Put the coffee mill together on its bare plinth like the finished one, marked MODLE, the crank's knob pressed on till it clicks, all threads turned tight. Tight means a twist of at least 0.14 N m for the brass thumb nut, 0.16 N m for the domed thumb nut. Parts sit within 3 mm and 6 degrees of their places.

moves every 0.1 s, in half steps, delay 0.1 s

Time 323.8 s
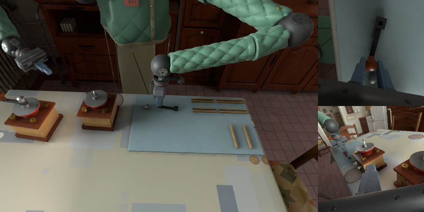C549 R389636410582522447446500416000e292533511 L507673403500600500483500401024e628585420

L500504502
L500508502
L502508502
L502510502
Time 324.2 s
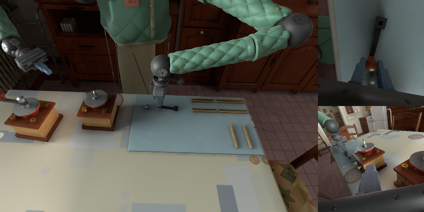C549 R388636411582522447446500416000e292533511 L507673403500600500483500401024e627585419

L502512502
L502514502
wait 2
L502508502
L502504502
L502502502
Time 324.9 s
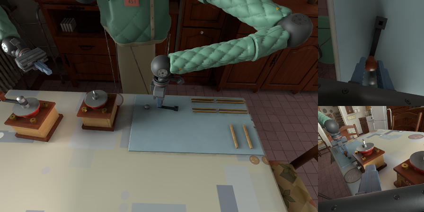C549 R388636411582522447446500416000e292533511 L507674403500600500483500401024e628586420

L502498502
hold
hold
L500498502500500500512
hold
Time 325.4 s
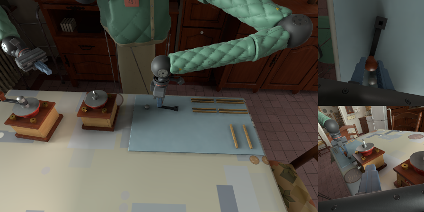C549 R388636410582522447446500416000e292533511 L507674403500600500483500401024e628586420

hold
hold
hold
hold
L504490502
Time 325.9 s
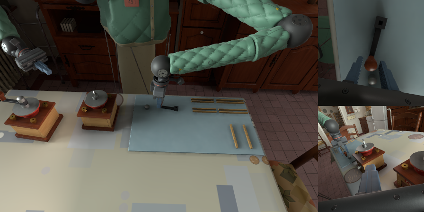C549 R388636410582522447446500416000e292533511 L507674403500600500483500401036e628586420

L506476502
L514468501
L528468498
L544476494e527472525
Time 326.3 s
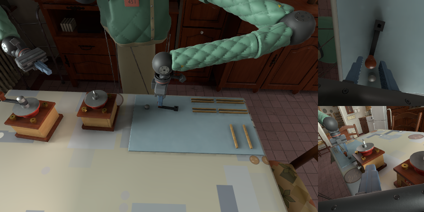C549 R388636410582522447446500416000e292533511 L509669403500600500483500401036e629583421

L554490493e534480534
L561498491
L558502493
L546504494
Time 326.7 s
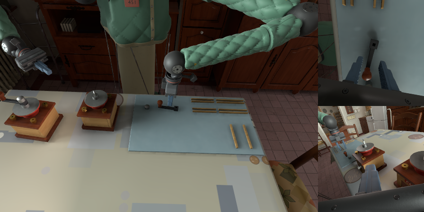C549 R389636411582522447446500416000e292533511 L521667401500600500483500401036e638579429

L532504496
L518500499
L508498500
hold
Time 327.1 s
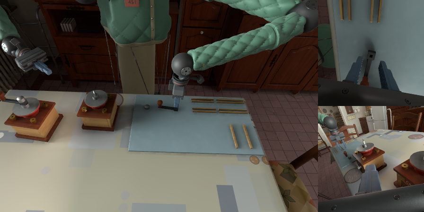C549 R388636411582522447446500416000e292533511 L527668400500600500483500401036e643579435

hold
hold
L502514504
L502530504
L502538502
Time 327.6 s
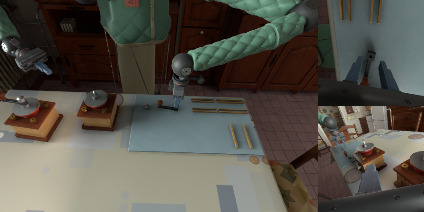C549 R388636411582522447446500416000e292533511 L527669400500600500483500401036e643580435

L500540502
L500534502e490518491
L500522502e490510491
L502508502498500500500
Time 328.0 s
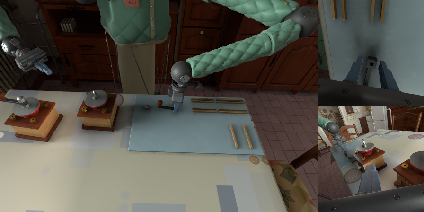C549 R389636410582522447446500416000e292533511 L527678400500600501483500401036e642584434

L502502502
hold
hold
L502498502500500500473
hold
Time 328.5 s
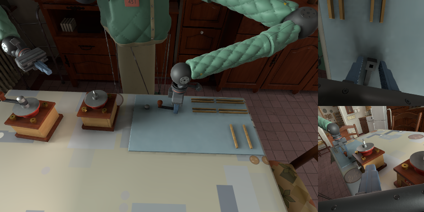C549 R388636411582522447446500416000e292533511 L527679400500600500483500401036e642585434

hold
hold
hold
hold
L500478502
